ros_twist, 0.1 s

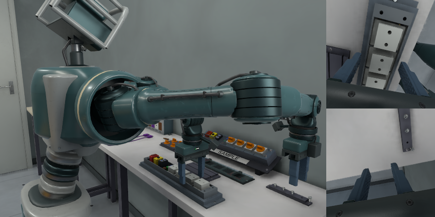R 488 -448 957, 0 0 -100, 100 0 0, 40. L 335 -173 901, 1 1 -100, -100 0 -1, 72. Base. Camera -203 -780 1288, 56 81 -18, 82 -57 -1

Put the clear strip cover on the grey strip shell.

right_twist: {linear: {x: 0.000, y: 0.000, z: 0.000}, angular: {x: 0.00, y: 0.00, z: 0.00}}
right_gripper: {position: 0.040}
left_twist: {linear: {x: 0.000, y: 0.000, z: 0.050}, angular: {x: 0.00, y: 0.00, z: 0.00}}
left_gripper: {position: 0.072}
cmd_vel: {linear: {x: 0.000, y: 0.000}, angular: {z: 0.00}}
